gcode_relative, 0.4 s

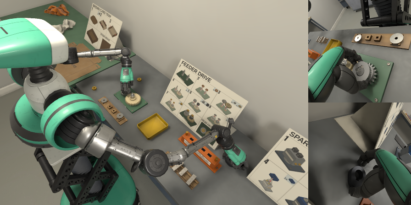R 539 -597 16, 0 -1 -100, 28 -96 0, 66, tips 15 6 124, 23 87 125, 6 87 125, -10 41 66, -21 39 60. L 413 113 62, -1 -1 -100, 65 76 -2, 42, tips 15 -18 124, 24 -75 126, 5 -74 125, -10 -42 56, -22 -42 51. Base. Camera -30 -687 938, 43 51 -75, 76 -65 0

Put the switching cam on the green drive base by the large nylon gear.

T1 G91 G1 X-0.6 Y1.6 Z-0.4 A0.0 B0.0 C0.0 S59.9
T1 M100 (thumb) 0.0 3.0 0.0
T1 M100 (index) -0.1 -3.8 -0.1
T1 M100 (middle) 0.0 -3.8 0.0
T2 G91 G1 X0.0 Y0.0 Z0.5 A0.0 B0.0 C0.0 S27.1
T2 M100 (thumb) -1.4 16.0 6.8
T2 M100 (index) 1.0 -8.4 3.1
T2 M100 (middle) 0.5 -9.3 3.7
T2 M100 (ring) 0.4 -1.1 -0.7
